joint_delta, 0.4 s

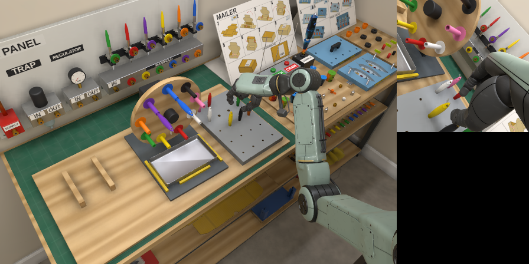R joints 106 37 95 39 -90 -46, 43 -681 946, 8 -33 -94, 66 -69 29, 16, tips 19 32 149, 20 81 150, 8 53 89, -13 49 79. Torso joints 513. Base. Camera 517 27 1732, -28 -61 -74, -92 39 3

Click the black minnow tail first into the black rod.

R500597313441447523501t500500500i500500500m500500500r500500500 B500500500
